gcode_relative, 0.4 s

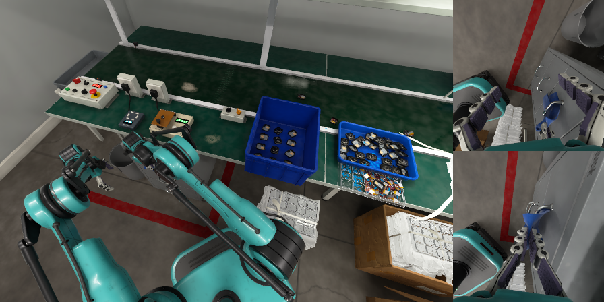R 688 80 586, 8 -1 -100, 69 -72 6, 5. L 707 281 596, -3 -14 -99, 98 -18 0, 116. Camera 38 -32 1524, 48 -27 -84, -48 -88 0

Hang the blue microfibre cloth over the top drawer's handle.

T1 G91 G1 X-19.7 Y20.5 Z-30.7 A2.7 B-0.3 C-0.1 S0.0
